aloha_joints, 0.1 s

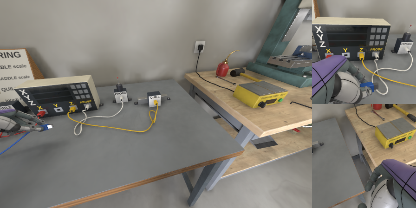R joints 141 77 -72 106 -70 95 -116, 439 -281 253, -25 56 -79, 88 -21 -43, 15, tips 17 26 107, 17 68 108, 6 44 75, -10 40 66. L joints 7 48 64 123 79 -87 42, 374 444 99, 25 -52 -82, -84 -54 9, 0, tips 23 -53 121, 22 -76 128, 5 -40 64, -10 -38 58. Torso joints 304. Base. Camera 205 16 382, 80 15 -58, 19 -98 0
[0.125, 0.845, 1.124, 2.141, 1.379, -1.519, 0.738, 0.00, 0.023, -0.053, 0.121, 0.022, -0.076, 0.128, 0.005, -0.040, 0.064, -0.010, -0.038, 0.058, 2.465, 1.350, -1.250, 1.858, -1.224, 1.659, -2.021, 0.16, 0.017, 0.026, 0.107, 0.017, 0.068, 0.108, 0.006, 0.044, 0.075, -0.010, 0.040, 0.066, 0.304, 0.000, 0.000, 0.000]

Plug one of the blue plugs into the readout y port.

[0.115, 0.898, 1.106, 2.136, 1.336, -1.562, 0.912, 0.00, 0.025, -0.071, 0.111, 0.020, -0.056, 0.124, 0.005, -0.040, 0.064, -0.010, -0.038, 0.058, 2.465, 1.350, -1.250, 1.858, -1.224, 1.659, -2.021, 0.16, 0.017, 0.025, 0.107, 0.017, 0.069, 0.108, 0.006, 0.044, 0.075, -0.010, 0.040, 0.066, 0.304, 0.000, 0.000, 0.000]
